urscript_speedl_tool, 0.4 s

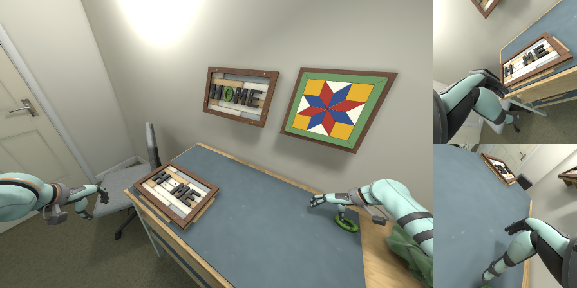R 441 547 352, 0 100 0, -79 -1 62, 81, tips 12 -11 103, 18 89 104, 3 90 105. L -370 414 277, -1 100 0, -17 0 -98, 41, tips 13 -12 105, 18 -66 105, 3 -66 106. Base. Head 0 27. Camera 622, 0 54 84, 100 0 0

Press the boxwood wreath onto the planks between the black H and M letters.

speedl(in_tool([-0.097, -0.180, 0.042, 0.01, 0.01, 0.02]), a=5) # right
rq_move(0) # right
set_thumb([0.000, 0.000, 0.000]) # right
set_index([0.000, 0.000, 0.000]) # right
set_middle([0.000, 0.000, 0.000]) # right
speedl(in_tool([0.001, 0.000, 0.000, 0.00, 0.00, 0.00]), a=5) # left
rq_move(123) # left
set_thumb([0.000, 0.000, 0.000]) # left
set_index([0.000, 0.000, 0.000]) # left
set_middle([0.000, 0.000, 0.000]) # left
set_base([0.000, 0.000, 0.000])
set_head([0.00, 0.00])
